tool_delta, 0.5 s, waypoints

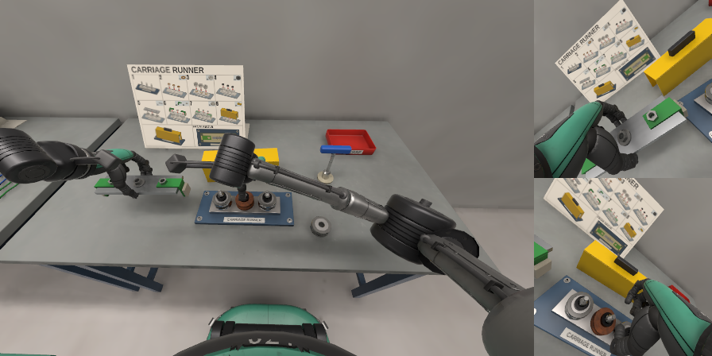R -61 377 293, 1 100 0, 3 0 100, 24, tips 16 20 106, 16 73 107, 6 44 74, -10 41 66, -21 39 59. L -338 367 296, 1 100 1, -1 1 -100, 52, tips 16 -12 125, 24 -79 125, 7 -79 125, -10 -43 56, -22 -42 51. Base. Camera 1288, 0 76 65, 100 0 0

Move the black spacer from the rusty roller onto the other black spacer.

R504500522500501500501t500500500i501500500m500500500r500500500l500500500 L502500497500500500485t502470494i499516497m499515496r501501500l500500500 B500500499
